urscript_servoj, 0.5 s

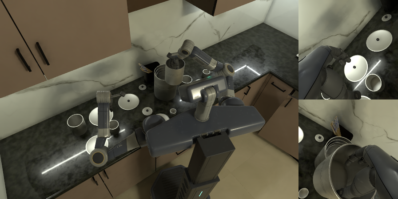R joints 18 100 -57 78 67 -104 45, 543 -59 418, -10 -2 -99, 99 13 -10, 72, tips 15 6 126, 21 78 126, 4 107 128, -14 104 122, -27 80 109. L joints 90 79 -53 108 82 -92 11, 401 412 340, 0 0 -100, -100 -1 0, 69, tips 15 -5 124, 24 -89 125, 6 -89 125, -10 -40 66, -21 -39 60. Torso joints 625. Base. Camera -424 354 1321, 63 -15 -77, -25 -97 -2
servoj([0.3226, 1.7407, -0.9964, 1.3614, 1.1777, -1.8081, 0.7827]) # right
rq_move(65) # right
set_thumb([0.015, 0.006, 0.126]) # right
set_index([0.021, 0.078, 0.126]) # right
set_middle([0.004, 0.107, 0.128]) # right
set_ring([-0.014, 0.104, 0.122]) # right
set_little([-0.027, 0.080, 0.109]) # right
servoj([1.5782, 1.3824, -0.9187, 1.8899, 1.4275, -1.6141, 0.2003]) # left
rq_move(71) # left
set_thumb([0.015, -0.005, 0.124]) # left
set_index([0.024, -0.089, 0.125]) # left
set_middle([0.006, -0.089, 0.125]) # left
set_ring([-0.010, -0.040, 0.066]) # left
set_little([-0.021, -0.039, 0.060]) # left
set_torso([0.625])
set_base([0.000, 0.000, 0.0000])

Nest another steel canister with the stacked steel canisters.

servoj([0.2576, 1.7302, -1.0310, 1.1730, 1.1208, -1.7179, 0.6673]) # right
rq_move(0) # right
set_thumb([0.022, -0.031, 0.114]) # right
set_middle([0.004, 0.122, 0.123]) # right
set_ring([-0.018, 0.119, 0.116]) # right
set_little([-0.027, 0.081, 0.109]) # right
rq_move(70) # left
set_thumb([0.015, -0.004, 0.124]) # left
set_base([0.000, 0.000, -0.0003])
